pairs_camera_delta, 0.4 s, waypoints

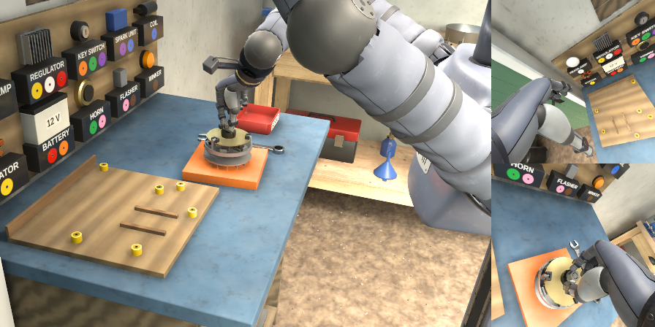R -41 -89 1136, -6 88 46, -47 -44 77, 10, tips 14 31 124, 14 69 127, 7 44 74, -10 40 66, -22 39 60. L -125 -262 755, -6 88 46, 100 9 -4, 96, tips 15 12 123, 21 -106 124, 4 -106 125, -13 -107 122, -28 -104 102. Base. Camera 570, 6 -88 -46

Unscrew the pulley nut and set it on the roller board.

R: position x=+2 y=-4 z=+11 rotation rx=-0.2 ry=-0.1 rz=-0.2 grip=-2 thumb thumb_x=+1 thumb_y=+0 thumb_z=+0 index index_x=+1 index_y=-6 index_z=-1 middle middle_x=+0 middle_y=+0 middle_z=+0 ring ring_x=+0 ring_y=+0 ring_z=-1 little little_x=+0 little_y=+0 little_z=+0 | L: position x=-1 y=+1 z=-1 rotation rx=+0.1 ry=+0.0 rz=-0.1 | base forward=+0 left=+0 turn_left=+0.1
